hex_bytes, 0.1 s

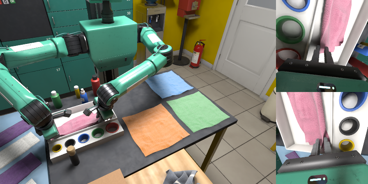R -361 626 486, -2 96 28, 55 25 -80, 14. L -188 628 594, -33 92 22, -52 -37 77, 15. Base. Camera 667, 1 61 79, 100 -1 0

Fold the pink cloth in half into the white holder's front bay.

8047F87F8800800800E038028007FA800800800DC5800800800
